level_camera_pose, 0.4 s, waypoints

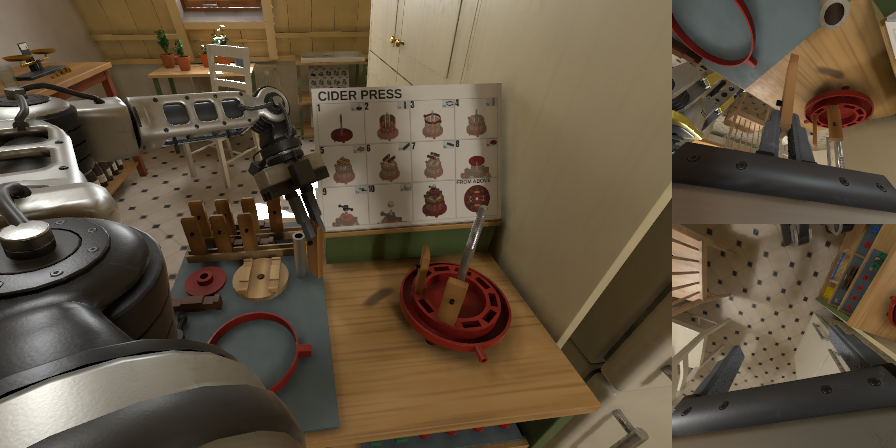R 433 110 -105, 0 100 0, -62 0 78, 110. L -38 338 439, 36 83 -42, 76 0 65, 11. Base. Head 52 37. Camera 539, 0 60 80, 100 0 0
R608528224500600500438500578110 L490584360536583458576500565011 B500500500 E500500

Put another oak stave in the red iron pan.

L529584350524582448591500542000
